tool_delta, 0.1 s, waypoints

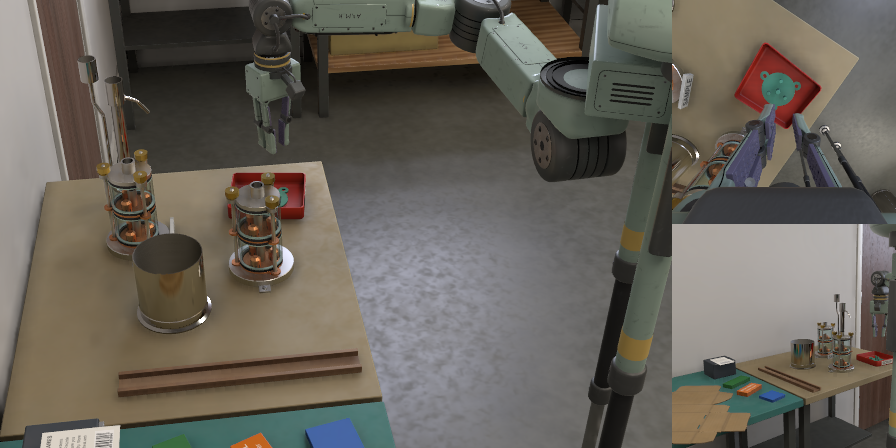R -112 883 1558, 0 100 0, 81 0 58, 22. Base. Camera 1026, 0 57 82, 100 0 0

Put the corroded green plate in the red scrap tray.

R493507472500499500537 B500500500
